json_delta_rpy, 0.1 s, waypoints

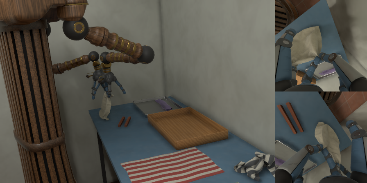R 479 160 176, 3 10 -100, 32 94 10, 0, tips 0 -4 179, 115 0 177, 0 14 177, -121 0 176. L 543 292 176, 21 -9 -97, 14 99 -6, 0, tips 0 3 178, 116 0 177, 0 -15 178, -116 0 177. Base. Camera -579 -1548 725, 59 76 -26, 77 -63 -8

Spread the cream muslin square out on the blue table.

{"right": {"position": {"x": 6.0, "y": -3.0, "z": -7.7}, "rotation": {"roll": 0.3, "pitch": 0.0, "yaw": 2.1}, "thumb": {"thumb_x": 0.0, "thumb_y": 13.5, "thumb_z": -8.2}, "index": {"index_x": 0.1, "index_y": 0.0, "index_z": -0.1}, "middle": {"middle_x": 0.0, "middle_y": -14.9, "middle_z": -8.1}, "ring": {"ring_x": 0.2, "ring_y": 0.0, "ring_z": 0.1}}, "left": {"position": {"x": 5.9, "y": -2.2, "z": -7.6}, "rotation": {"roll": -1.1, "pitch": -2.3, "yaw": 0.8}, "thumb": {"thumb_x": 0.0, "thumb_y": -11.9, "thumb_z": -7.2}, "index": {"index_x": -0.4, "index_y": 0.0, "index_z": 0.2}, "middle": {"middle_x": 0.1, "middle_y": 16.0, "middle_z": -9.0}, "ring": {"ring_x": -0.4, "ring_y": 0.0, "ring_z": -0.2}}, "base": {"forward": -0.3, "left": -0.1, "turn_left": 0.0}}
